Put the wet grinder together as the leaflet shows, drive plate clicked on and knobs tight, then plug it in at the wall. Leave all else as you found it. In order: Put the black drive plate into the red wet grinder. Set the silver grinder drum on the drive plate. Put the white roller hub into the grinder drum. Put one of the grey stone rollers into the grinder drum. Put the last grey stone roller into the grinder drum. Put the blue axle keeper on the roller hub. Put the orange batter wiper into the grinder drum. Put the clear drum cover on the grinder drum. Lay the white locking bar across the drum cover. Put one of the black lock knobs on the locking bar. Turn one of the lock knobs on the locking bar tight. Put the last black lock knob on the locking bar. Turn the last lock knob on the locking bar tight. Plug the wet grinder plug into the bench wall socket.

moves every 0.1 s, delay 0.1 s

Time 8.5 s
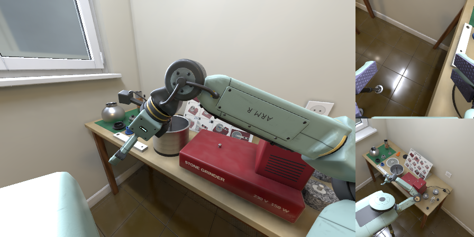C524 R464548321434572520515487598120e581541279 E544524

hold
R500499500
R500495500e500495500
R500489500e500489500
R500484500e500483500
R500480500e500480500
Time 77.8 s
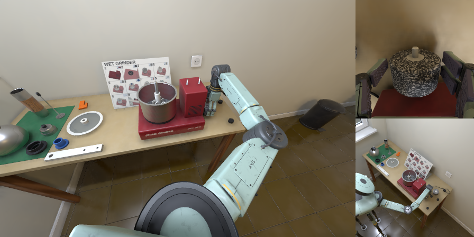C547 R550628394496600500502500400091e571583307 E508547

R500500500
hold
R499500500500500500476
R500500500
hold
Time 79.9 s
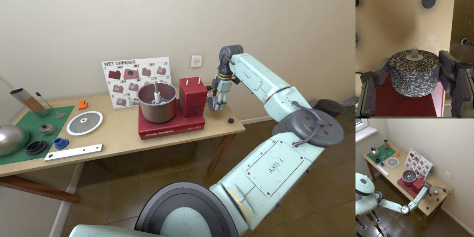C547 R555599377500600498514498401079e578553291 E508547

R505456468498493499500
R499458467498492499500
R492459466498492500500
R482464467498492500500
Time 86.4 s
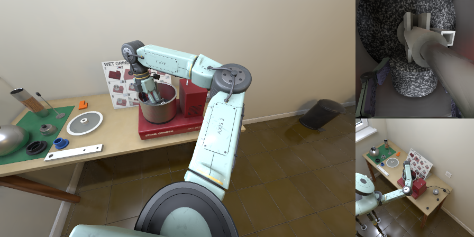C547 R467598366512598487574482435079e536545327 E508547

hold
R500500500500500500510
R500500500500500500506
hold
hold
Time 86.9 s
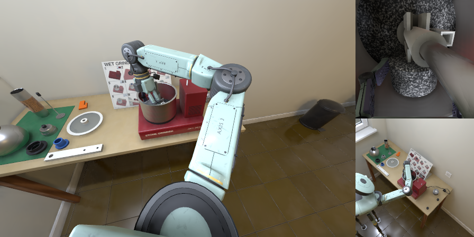C547 R467598366512598487574482435085e536545327 E508547

hold
hold
R500493500
R499484500
R499472500
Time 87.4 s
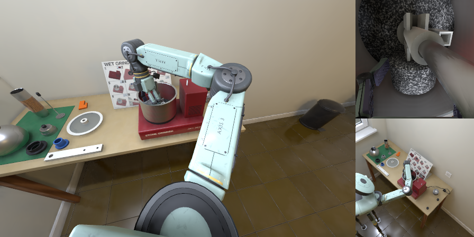C547 R467594366512598487574482435085e536544327 E508547

R500464501
R500457500
R501454501500499500511
R505453503502498500500
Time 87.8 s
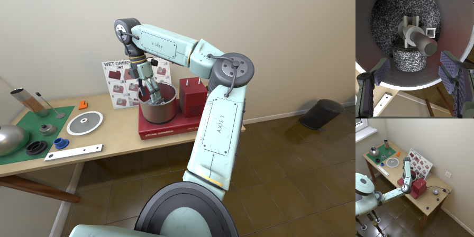C547 R467579366512598487574482435085e533538325 E508547

R512456507503497499500
R524462515506494499500
R533472522509492499500
R541480526511491499500
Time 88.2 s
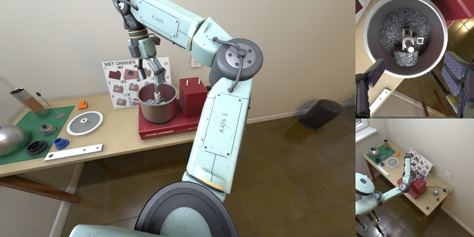C547 R474561371513599495578487439096e532530321 E508547

R544487528511490499500
R544492528511490499500
R545495529511490499500
R545497529511490499500
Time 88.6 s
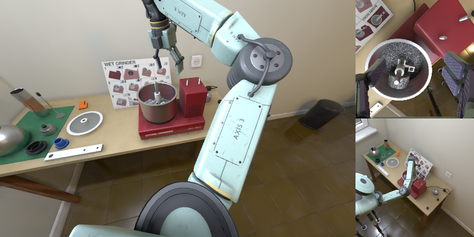C547 R496555385513598515587496451096e544529313 E508547

R543499528510491499500e524510490
R540500526510492499500e522511491
R536501524509492499500e520510491
R538503524510492499500e522512490
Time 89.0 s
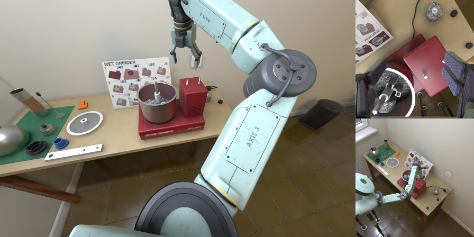C547 R511555395512595529592500462096e552532310 E508547

R540506526511491499500
R542511527512490499500
R542516527512489499500
R539522526513489499500
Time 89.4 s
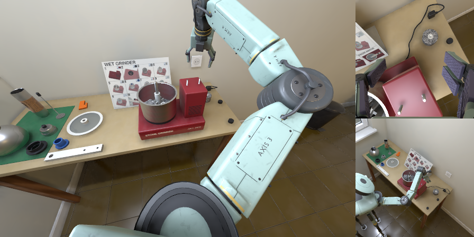C547 R532559407507588547597504478096e565541304 E508547

R536529524513488500500
R530536520513488500500
R526542518513489499500
R520546514512490499500
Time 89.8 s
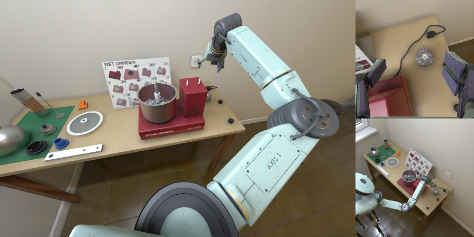C547 R544572416499579562600506494096e573553300 E508547

R515549510512490500500
R511550508511490500500
R510552508511490500500
R509552508510490500500
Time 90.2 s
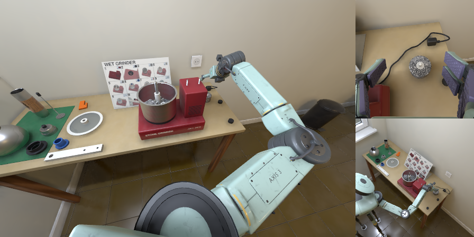C547 R552596421488566574599504513096e582578291 E508547

R509547506510491500500
R508540505508493500500
R506530504506495500500
R503516502
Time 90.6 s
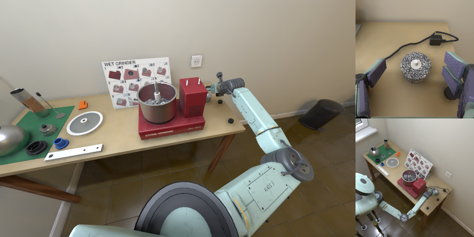C547 R555613423480557580597501524096e582594287 E508547

R501505500501499500500
hold
hold
R499511506
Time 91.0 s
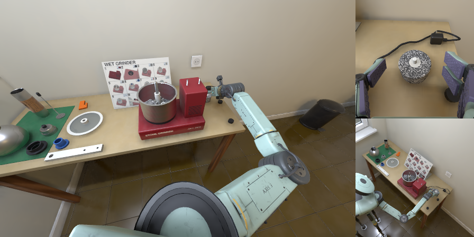C547 R555614423479556580597501525096e582595286 E508547

R497522512
R496527514
R496526513
R497524510
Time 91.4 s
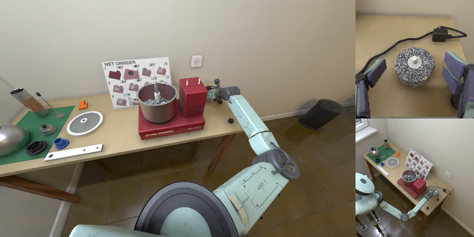C547 R554623428479556580597501525096e580598290 E508547

R497520509
R499516507
R499510505
R500506502
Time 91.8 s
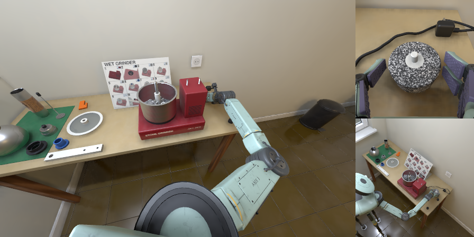C547 R553632432479556580597501525096e576602293 E508547

hold
hold
R500500500500500500471
hold
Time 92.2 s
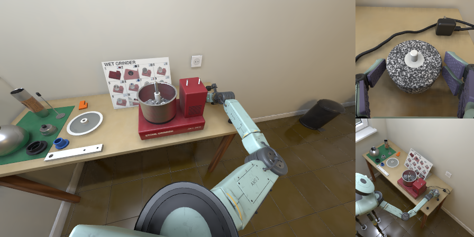C547 R553632432479556580597501525096e576603293 E508547

hold
hold
hold
hold
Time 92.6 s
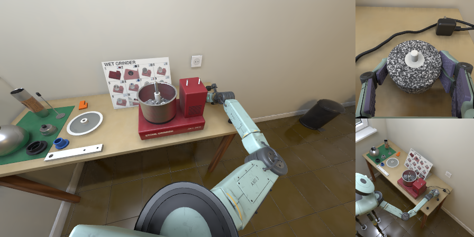C547 R553632432479556580597501525080e576603293 E508547

hold
hold
hold
hold
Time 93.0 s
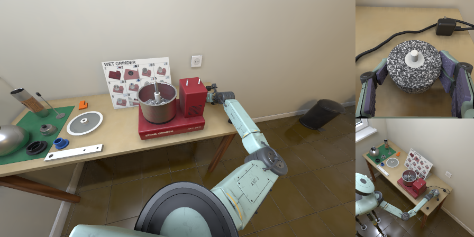C547 R553632432479556580597501525079e576603293 E508547

R500489499500499498500
R500478498500497496500
R500471497501493493500
R501472495501489489500
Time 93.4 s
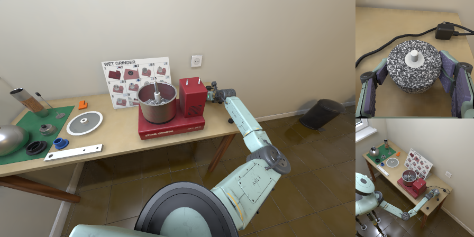C547 R553626431478558579595495530079e577598294 E508547

R501478495501488487500
R501480495501487488500
R501481495501487488500
R501481494500488487500
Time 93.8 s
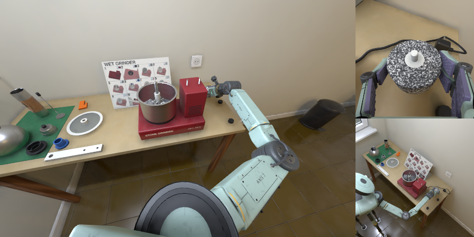C547 R554617429475562575585477548079e579591294 E508547

R501482493500488487500
R501483493500487487500
R502485492500487487500
R502486491501488487500
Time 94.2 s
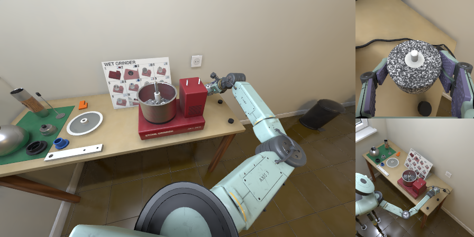C547 R554611426474567569568462563079e579585295 E508547

R502487490501488487500
R502489489500487487500
R502490487500487487500
R502491487500488488500
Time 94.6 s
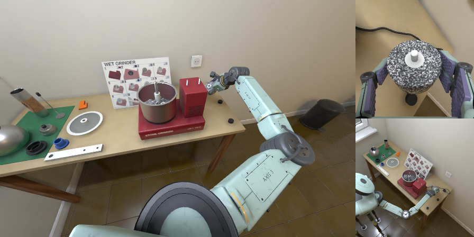C547 R555607422475571565548451572079e580581294 E508547

R502492487500488488500
R502494485500487487500
R503495484501487487500
R503495484500487487500
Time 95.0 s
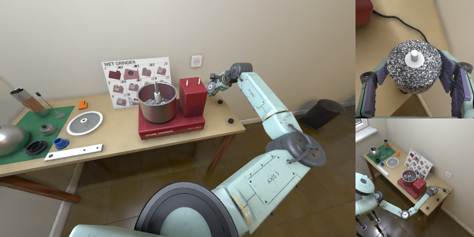C547 R556605415477576560520443580079e582576290 E508547

R503496484500488487500
R503497483500488487500
R504498482500487487500
R503499482500487487500
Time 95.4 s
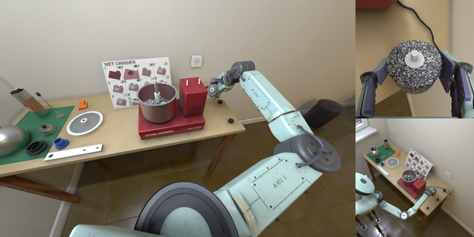C547 R557604408482581556493442581079e584573286 E508547

R503500483500488488500
R503500483500488487500
R504501483500487487500
R502502485500487488500
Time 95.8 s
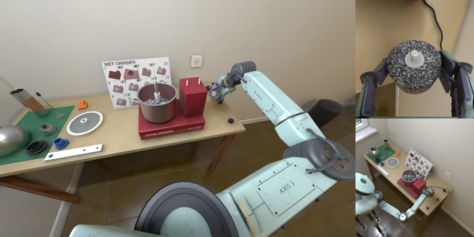C547 R558605401488584553467446577079e586570281 E508547

R503503486500487487500
R502504486500488487500
R503505486500488488500
R503506488500487488500
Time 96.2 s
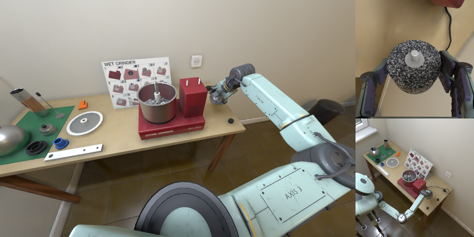C547 R559607396493585552446453570079e587569278 E508547

R502508489500487487500
R501509490501488487500
R501510491501488487500
R502512492500487487500
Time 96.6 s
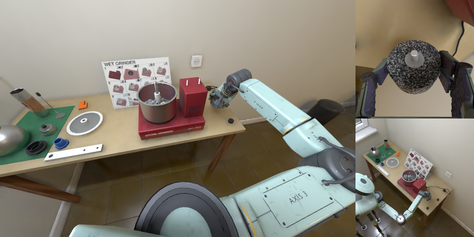C547 R560612391501586552423468555079e589568274 E508547

R502513493500487487500
R501514493500488487500
R501514494500488487500
R501514494500488488500
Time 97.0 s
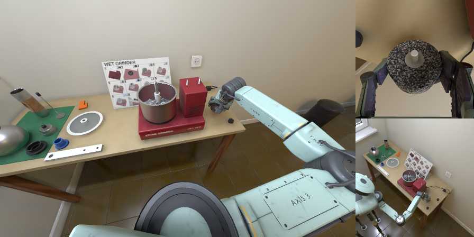C547 R561619388508585552409485539079e589567272 E508547

R501514494500489489500
R501512495501490490500
R500510497500493493500
R500508498500497497500
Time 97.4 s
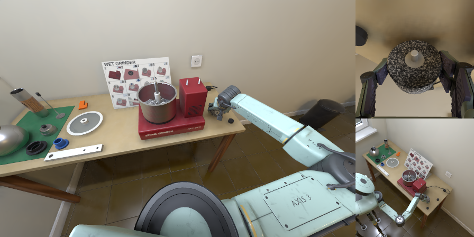C547 R561626386513583554403499525079e589568270 E508547

R499507499
R500506499
R500503499
hold
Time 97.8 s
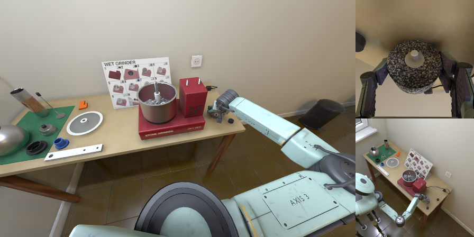C547 R561629386513583554403499525079e590569270 E508547

hold
R500501500500500500512
hold
hold
